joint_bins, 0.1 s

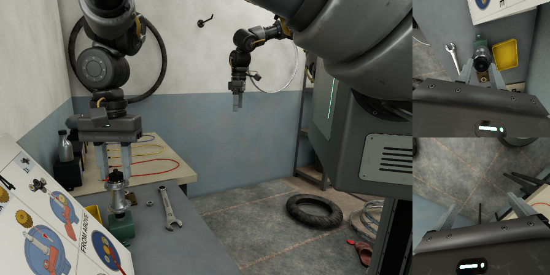R joints -19 125 14 117 -67 26 133, 396 -495 1008, 0 0 -100, 0 100 0, 110. L joints 117 19 -121 99 -65 22 93, 541 175 948, 0 0 -100, 96 27 0, 36. Torso joints 667. Camera 231 547 1146, 28 -92 -26, -96 -29 1

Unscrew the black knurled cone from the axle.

128 128 128 128 128 128 128 255 132 126 121 128 135 131 84 84 128
